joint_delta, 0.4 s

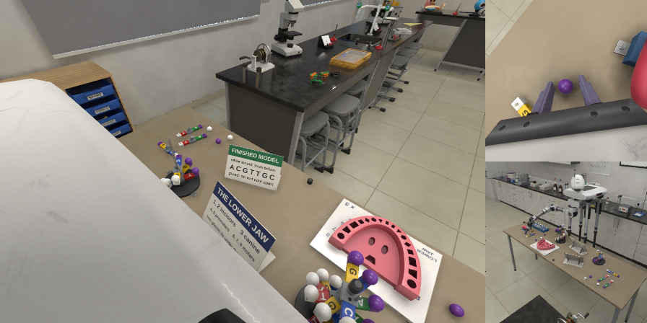R joints 89 93 -113 82 -101 42 37, 695 -509 20, 41 -27 -87, -58 -81 -2, 47. Torso joints 683. Base. Head 44 43. Camera 230 57 660, 53 51 -68, 69 -72 0

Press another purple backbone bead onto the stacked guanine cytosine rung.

R500500500500500500500453 B500500500
